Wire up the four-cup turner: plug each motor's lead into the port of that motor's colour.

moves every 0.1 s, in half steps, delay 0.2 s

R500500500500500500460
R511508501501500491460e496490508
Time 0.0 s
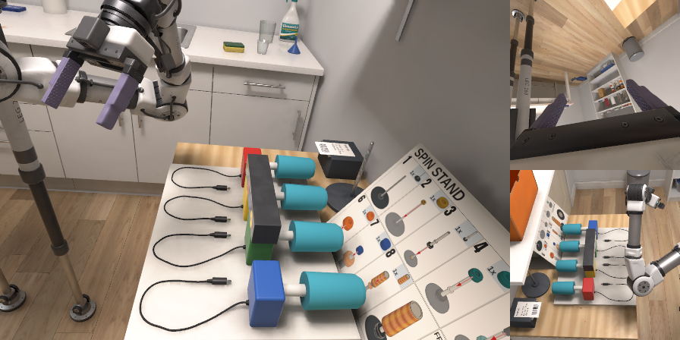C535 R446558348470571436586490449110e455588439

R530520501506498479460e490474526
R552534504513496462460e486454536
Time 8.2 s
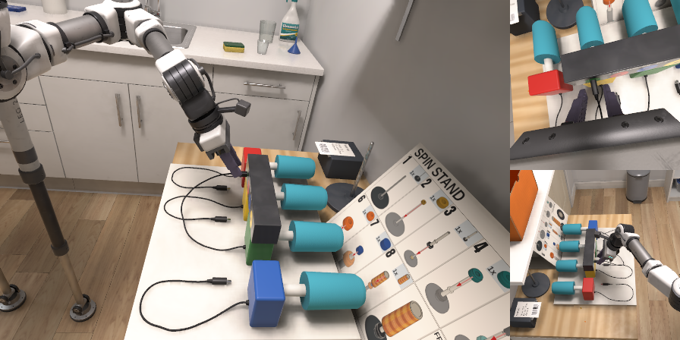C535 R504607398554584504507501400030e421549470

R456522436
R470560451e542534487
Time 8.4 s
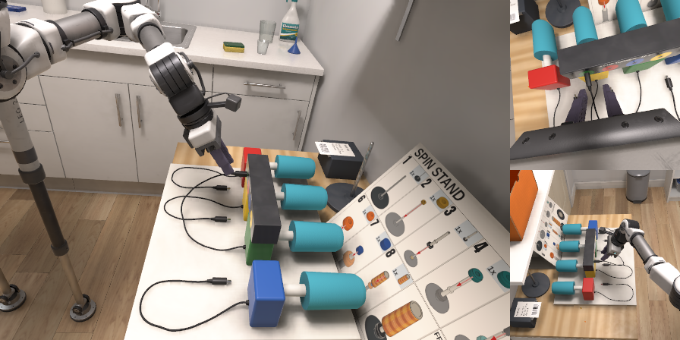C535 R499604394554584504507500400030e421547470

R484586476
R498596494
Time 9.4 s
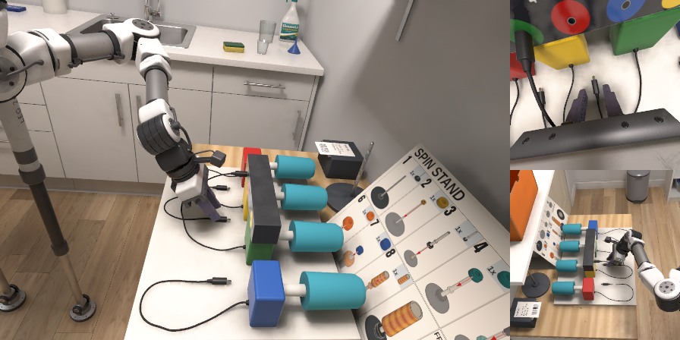C535 R495631385554584504506500400030e432561466

R509518501
R511522501500502500500e500522500
R510520499e502518499
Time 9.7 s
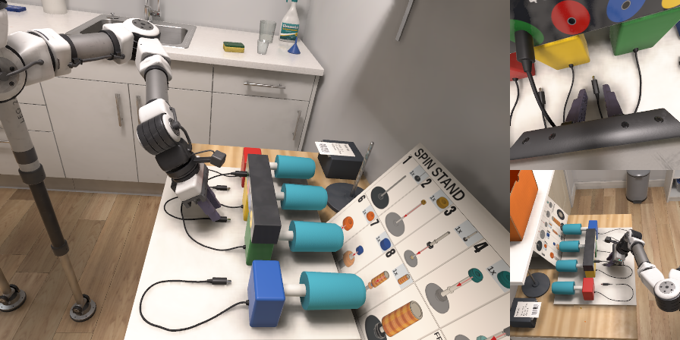C535 R496632385554584504506500400030e432561466

R506512498
R504506499
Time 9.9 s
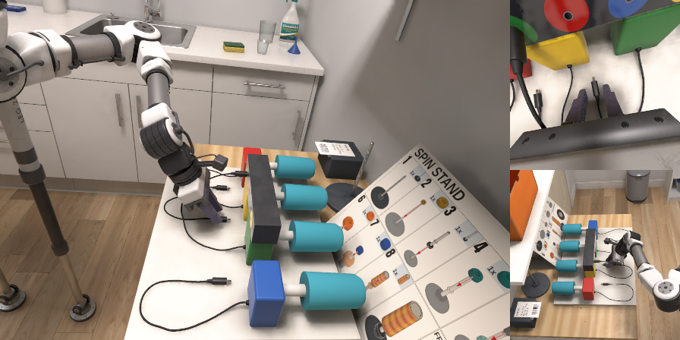C535 R497634385554584503506500400030e432563465

hold
R500500500499500498470
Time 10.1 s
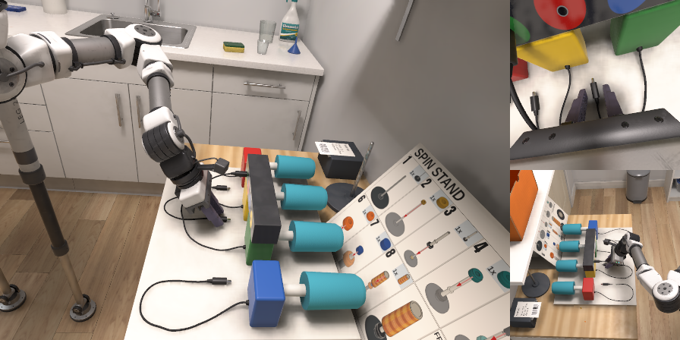C535 R497636385554584503505500400030e433564465

hold
R500500500500500500500
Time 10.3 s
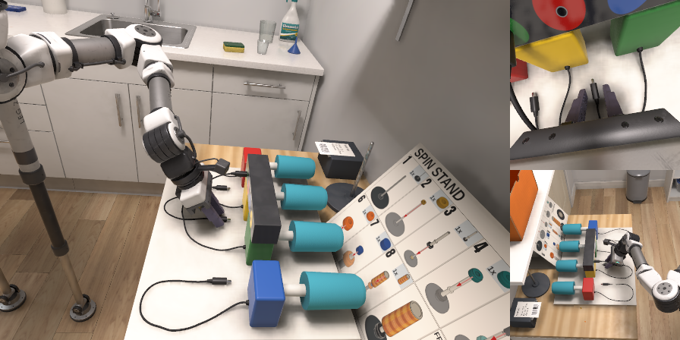C535 R498636385554584503506500400030e433564465

hold
hold
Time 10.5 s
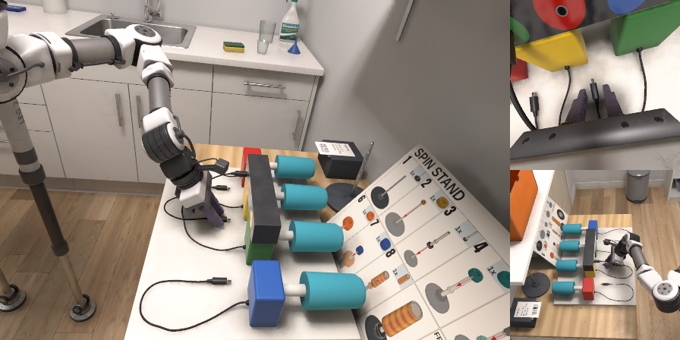C535 R498636385554584503505500400030e433565465

hold
hold
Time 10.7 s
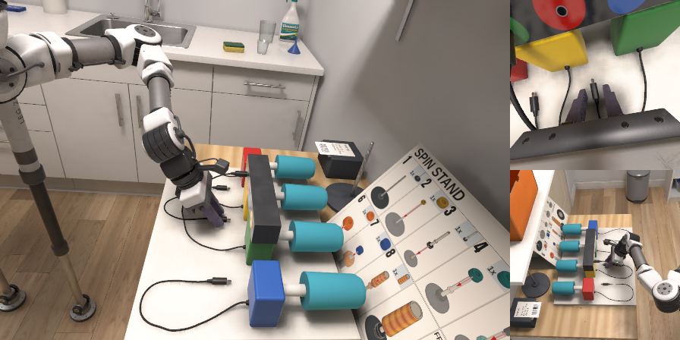C535 R498636385554584503505500400030e433564465

hold
R498498501
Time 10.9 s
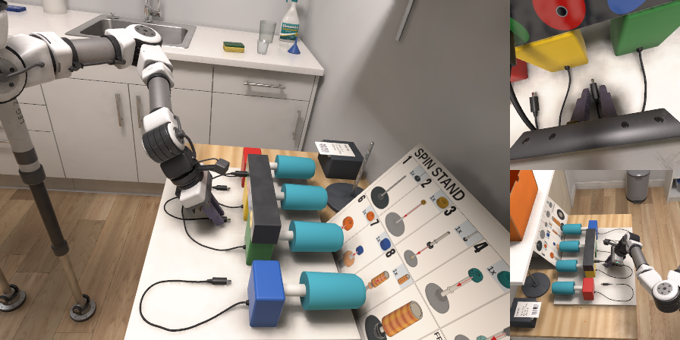C535 R498636385554584503505500400011e433564465

R498484501
R498466494
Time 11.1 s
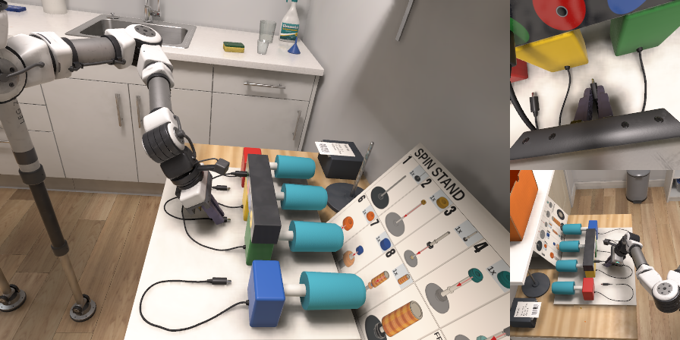C535 R498636385554584503505500400011e433564465

R498446475
R502434453
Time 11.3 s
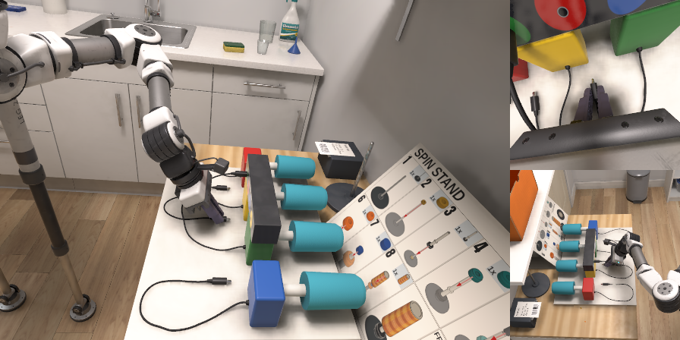C535 R497635385554584503505500400010e433564465

R506432433e558476458
R511436423
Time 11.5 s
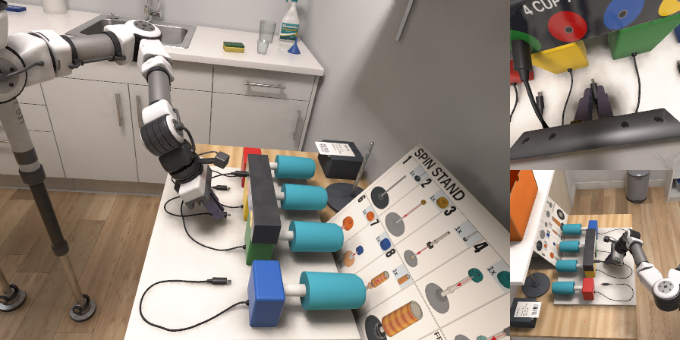C535 R497630383554584503506500400010e434561465

R516442419
R520448426
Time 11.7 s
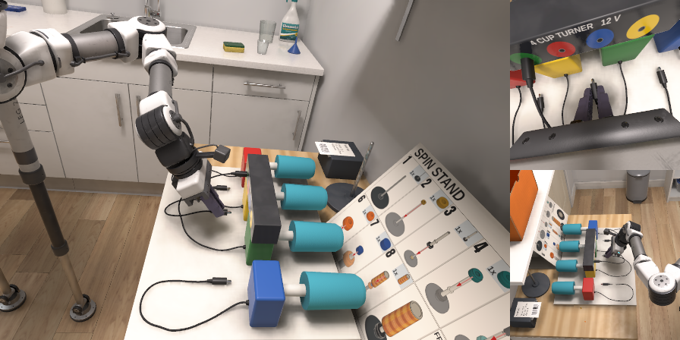C535 R498622377554584503506500400010e439558461

R525460446
R526474469
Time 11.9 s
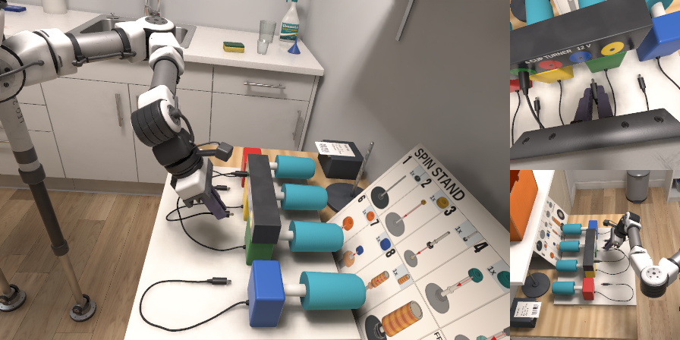C535 R499616369554584503506500400010e447555455

R517488488
hold
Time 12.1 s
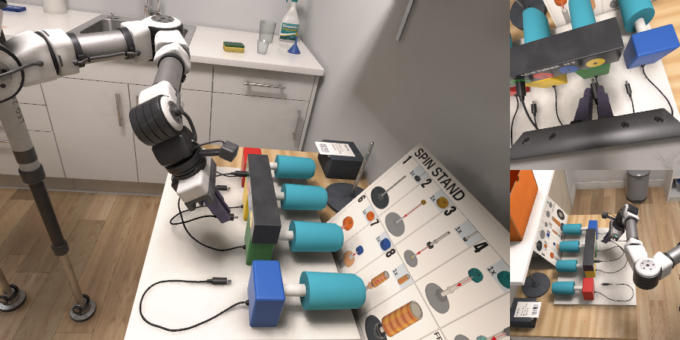C535 R501612362554584503506500400010e452553449

hold
R500500500
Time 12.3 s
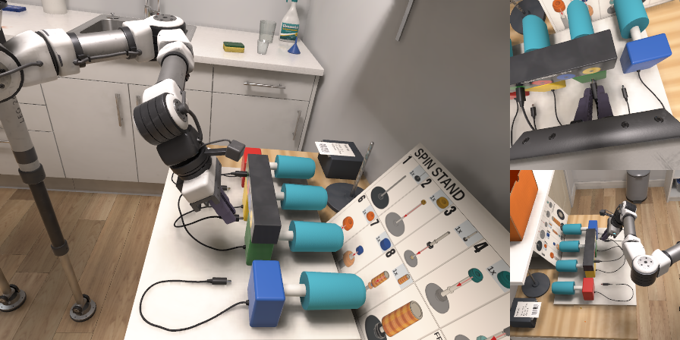C535 R504610361554584503506500400010e453552448

R502500499
R508500499500498500500
R515500500
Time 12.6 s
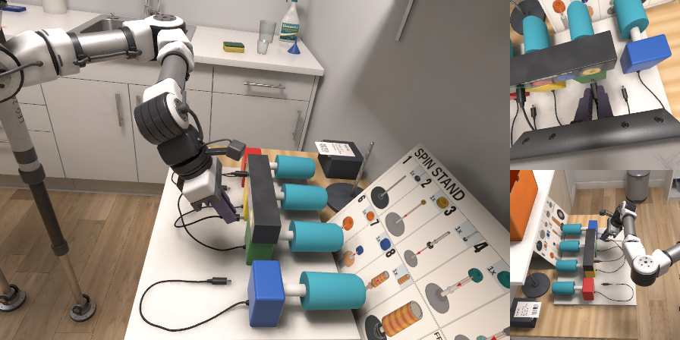C535 R504610361554584503506500400010e453552448

R518502498
R519500500
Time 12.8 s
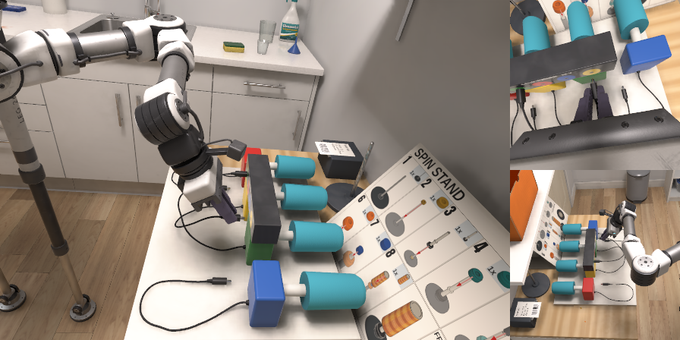C535 R504610361554584503506500400010e453552447

R521500502
R521500502
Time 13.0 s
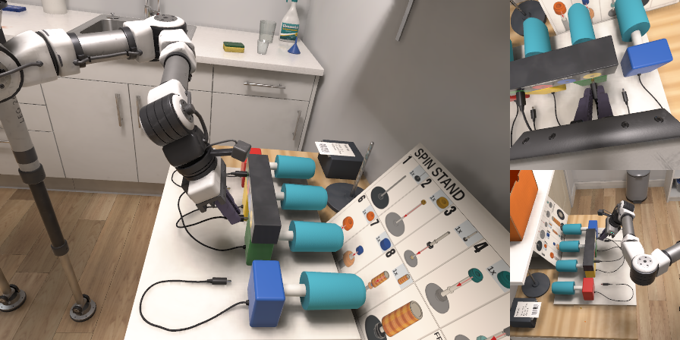C535 R506610361554584504507500400010e454552447

R523498501e503508497
R525498500
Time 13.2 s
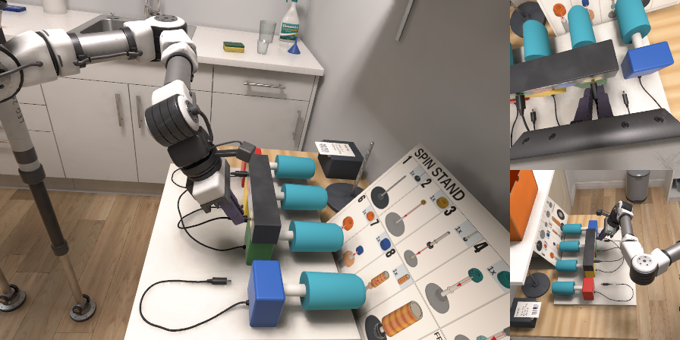C535 R508611361554584504507500400010e454552447

R521498500
R517498501
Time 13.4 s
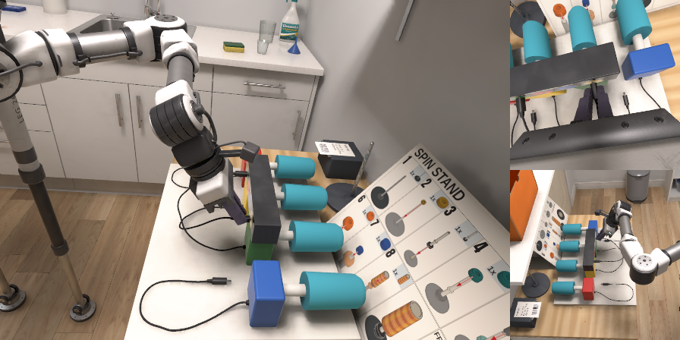C535 R509610361553585504507500400010e455553446

R506498500
R496498499
